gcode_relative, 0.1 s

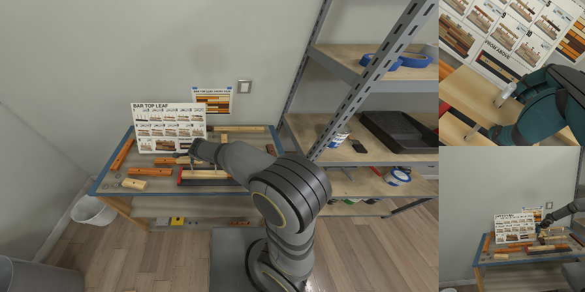R 443 282 179, 0 25 -97, 100 0 0, 34, tips 13 15 105, 18 62 105, 3 63 105. Base. Head 0 47. Camera 19 159 713, 68 0 -73, 0 -100 0

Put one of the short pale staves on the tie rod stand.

G91 G1 X-0.1 Y-0.1 Z-15.6 A0.0 B0.0 C0.0 S19.5
